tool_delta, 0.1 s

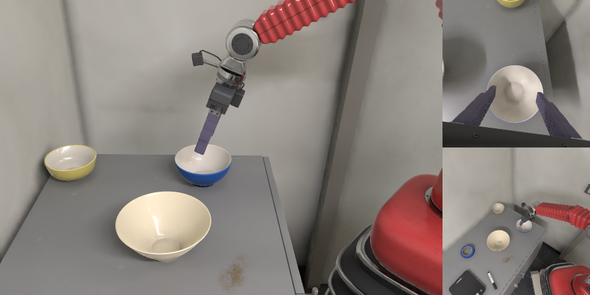R -23 500 893, -30 95 7, 20 0 98, 86. Camera 626, 2 51 86, 100 -3 0

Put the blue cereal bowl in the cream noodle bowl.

R497500516
